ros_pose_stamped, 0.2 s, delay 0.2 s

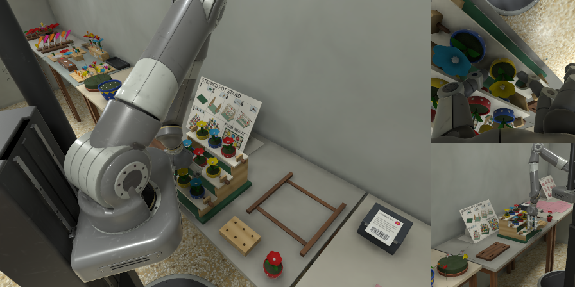R 193 359 103, 6 15 -99, -91 41 0, 63, tips 0 -44 176, 30 122 158, 0 42 178, -30 122 159. Base. Camera 185 -384 856, 15 76 -63, 97 -25 -6
pose: {position: {x: 0.1925, y: 0.3591, z: 0.1033}, orientation: {x: -0.542, y: 0.836, z: 0.044, w: 0.067}}
gripper: {position: 0.0625}
thumb: {thumb_x: 0.0000, thumb_y: -0.0442, thumb_z: 0.1759}
index: {index_x: 0.0303, index_y: 0.1224, index_z: 0.1585}
middle: {middle_x: 0.0000, middle_y: 0.0417, middle_z: 0.1784}
ring: {ring_x: -0.0303, ring_y: 0.1224, ring_z: 0.1585}
base: {forward: 0.0000, left: 0.0000, turn_left: 0.000}

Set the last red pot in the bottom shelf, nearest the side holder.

pose: {position: {x: 0.1948, y: 0.3544, z: 0.1576}, orientation: {x: -0.542, y: 0.837, z: 0.038, w: 0.065}}
gripper: {position: 0.0630}
thumb: {thumb_x: 0.0000, thumb_y: -0.0445, thumb_z: 0.1760}
index: {index_x: 0.0303, index_y: 0.1246, index_z: 0.1573}
middle: {middle_x: 0.0000, middle_y: 0.0412, middle_z: 0.1784}
ring: {ring_x: -0.0303, ring_y: 0.1237, ring_z: 0.1571}
base: {forward: 0.0000, left: 0.0000, turn_left: 0.001}
